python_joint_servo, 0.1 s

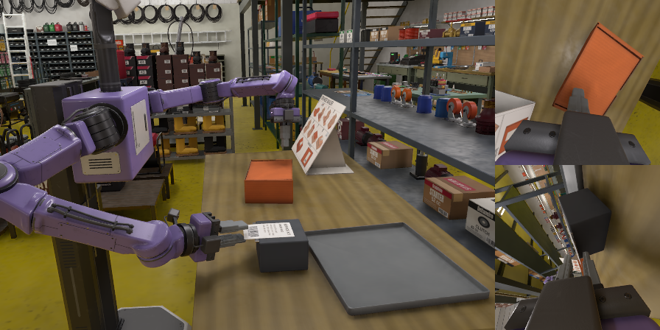R joints 106 123 49 116 3 -37 -7, 429 -422 80, 84 52 -17, -19 0 -98, 22. L joints 97 26 90 67 -40 -106 -2, 602 94 162, -3 -24 -97, -98 -20 8, 0. Torso joints 680. Base. Camera 427 -1260 486, 3 96 -28, 100 -4 -3
right.servo_j([1.851, 2.140, 0.861, 2.023, 0.046, -0.652, -0.116])
right.gripper.move(0.022)
left.servo_j([1.694, 0.446, 1.578, 1.176, -0.704, -1.854, -0.036])
left.gripper.move(0.000)
torso.move(0.680)
base.move(0.000, 0.000, 0.000)

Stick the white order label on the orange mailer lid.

right.servo_j([1.912, 2.117, 0.807, 2.002, 0.063, -0.637, -0.157])
